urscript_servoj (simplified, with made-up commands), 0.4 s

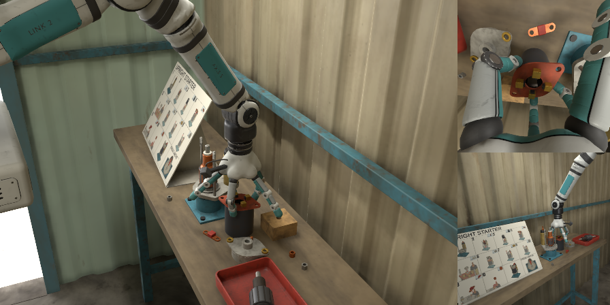R joints -7 62 84 0 35 -34, 648 76 87, 0 0 -100, 75 66 0, 74, tips 0 -44 147, 113 -37 129, 27 37 147, -27 37 146, -112 -36 129. Torso joints 898. Camera 132 -825 757, 42 78 -45, 88 -47 0
servoj([-0.1263, 1.0741, 1.4599, 0.0003, 0.6088, -0.6011])
rq_move(135)
set_thumb([0.000, -0.044, 0.147])
set_index([0.113, -0.037, 0.129])
set_middle([0.027, 0.037, 0.147])
set_ring([-0.027, 0.037, 0.146])
set_little([-0.112, -0.036, 0.129])
set_torso([0.898])

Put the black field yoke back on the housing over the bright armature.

rq_move(166)
set_thumb([0.000, -0.016, 0.136])
set_index([0.107, -0.035, 0.134])
set_middle([0.011, 0.017, 0.139])
set_ring([-0.013, 0.018, 0.140])
set_little([-0.108, -0.035, 0.134])
